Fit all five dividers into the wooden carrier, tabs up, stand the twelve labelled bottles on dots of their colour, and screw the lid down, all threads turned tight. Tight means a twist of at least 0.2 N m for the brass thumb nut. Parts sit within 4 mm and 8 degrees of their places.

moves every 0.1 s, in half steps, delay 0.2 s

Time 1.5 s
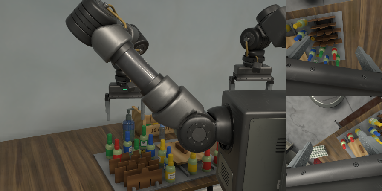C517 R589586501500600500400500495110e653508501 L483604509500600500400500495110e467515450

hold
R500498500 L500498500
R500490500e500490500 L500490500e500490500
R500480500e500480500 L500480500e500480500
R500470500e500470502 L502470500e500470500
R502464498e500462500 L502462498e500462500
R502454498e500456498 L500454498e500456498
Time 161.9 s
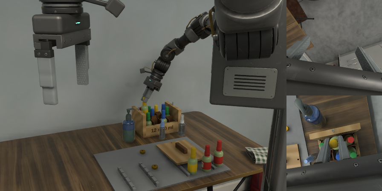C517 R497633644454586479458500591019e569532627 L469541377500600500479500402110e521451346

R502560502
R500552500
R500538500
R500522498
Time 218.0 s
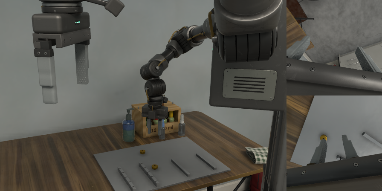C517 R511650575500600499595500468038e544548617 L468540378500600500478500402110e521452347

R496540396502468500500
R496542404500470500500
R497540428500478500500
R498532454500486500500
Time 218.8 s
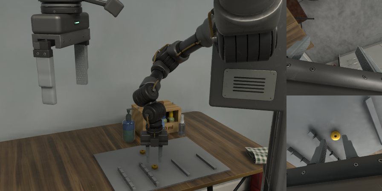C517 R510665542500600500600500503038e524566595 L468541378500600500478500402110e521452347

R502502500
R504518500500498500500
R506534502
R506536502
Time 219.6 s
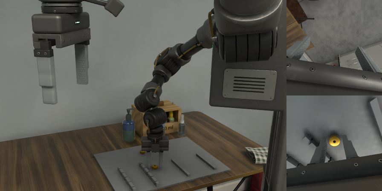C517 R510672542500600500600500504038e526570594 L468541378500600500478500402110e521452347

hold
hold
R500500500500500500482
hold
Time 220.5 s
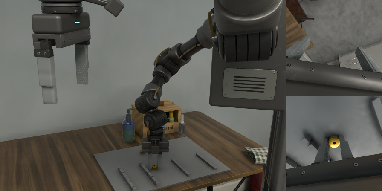C517 R510672542500600500600500504025e526570593 L468541378500600500478500402110e521452347

R502470500
R502450512500498500500
R507434532500492500500
R514432559500484500500
R521442585500476498500
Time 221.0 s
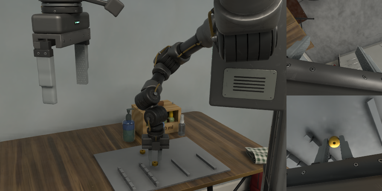C517 R511667543499600500600501504025e525567595 L468541378500600500478500402110e521452347

R528456603500472498500
R530466607500470500500
R528470609500468500500e581442565
R528472609500468500500e580442555
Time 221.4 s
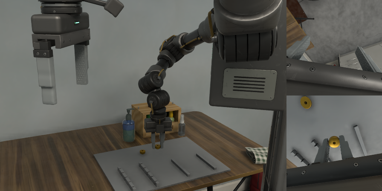C517 R515655558500600500598500520025e534555609 L468541378500600500478500402110e521452347

R528472609500470500500
R530474609500470500500
R528474609500470500500
R528474611500468500500
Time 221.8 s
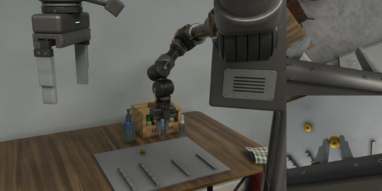C517 R521649581500600500591500541025e552543621 L468541378500600500478500402110e521452347

R528472609500468500500
R528472609502468500500
R528472609502470500500
R528474611500470500500
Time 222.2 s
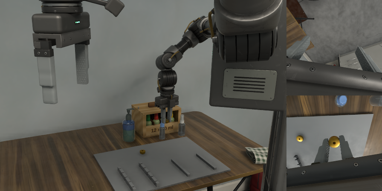C517 R526643604500600499580500560025e569535627 L468540378500600500478500402110e521452347

R528474609500468500500
R528472611502468500500
R528472609502468500500
R528474609500468500500
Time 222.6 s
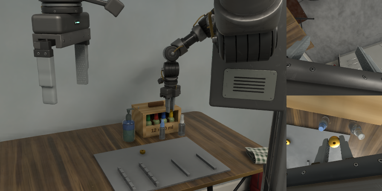C517 R532638627500600500565500576025e580529628 L468541378500600500478500402110e521452347

R528478607500470500500
R526484603500472500500
R521496581502476500500e478500503
R512510552502484500500
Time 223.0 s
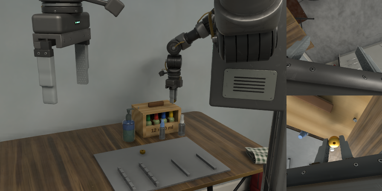C517 R538632650500600499546501589025e583527628 L468541378500600500478500402110e521452347

R505514526502492500500
R502510508
hold
hold
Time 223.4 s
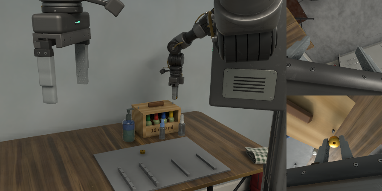C517 R541633662500600500535500594025e579528628 L468540378500600500478500402110e521452347

hold
hold
R496502500
R492504500
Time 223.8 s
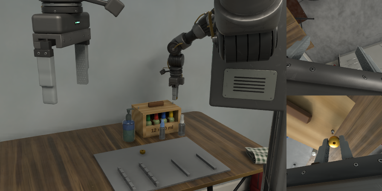C517 R541634662500600500535500594025e579528628 L468541378500600500478500402110e521452347

R490506502
R492506502
R492508502
R492508500
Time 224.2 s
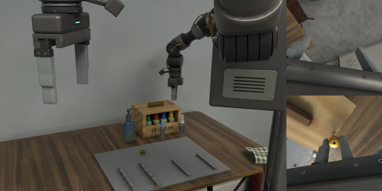C517 R540635662500600500535500594025e577529628 L468541378500600500478500402110e521452347

R496508500
R498510500
R500510500
R500510500
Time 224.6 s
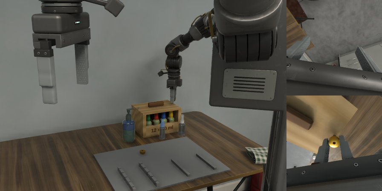C517 R539637663500600500535500594025e575530628 L468541378500600500478500402110e521452347

R500510500
R500512500
hold
hold
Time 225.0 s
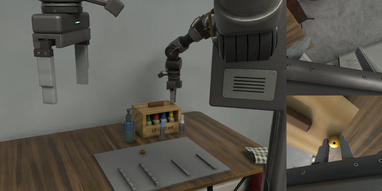C517 R538639663500600500535500594025e574531628 L468541378500600500478500402110e521452347

R500500500
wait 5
R500500500500512500505
R500500500500528500500
R500500500500562500500
